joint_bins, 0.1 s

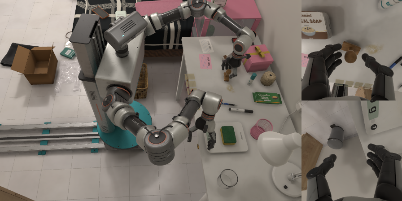R joints 128 43 -119 123 106 -101 76, 498 -328 106, -4 -46 -89, 100 -9 0, 80, tips 0 -50 145, 23 48 146, 0 48 147, -23 48 146. L joints 114 23 -122 65 -61 80 -36, 654 173 63, 0 0 -100, 35 -94 0, 51, tips 0 35 145, 23 -34 146, 0 -34 146, -23 -34 146. Torso joints 453. Base. Camera 313 -808 1215, -7 52 -85, 99 16 2

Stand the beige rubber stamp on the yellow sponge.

128 128 128 128 128 128 128 162 128 128 128 128 128 128 128 128 128 128 128 128 128 128 128 128 128 128 128 104 128 128 128 128 128 128 128 128 128 128 128 128 128 128 128 128
